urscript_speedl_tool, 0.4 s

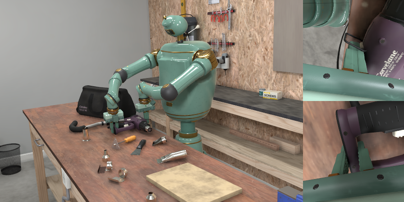R -254 593 1989, -3 98 20, 91 -6 41, 18. L -60 574 2082, 5 100 4, -90 7 -43, 0. Base. Camera 613, -1 21 98, 100 5 0

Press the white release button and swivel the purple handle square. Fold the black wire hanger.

speedl(in_tool([0.000, 0.000, 0.000, 0.00, 0.00, 0.00]), a=5) # right
rq_move(254) # right
speedl(in_tool([0.085, -0.001, -0.001, 0.00, 0.00, -0.02]), a=5) # left
rq_move(255) # left
set_base([0.000, 0.000, 0.000])
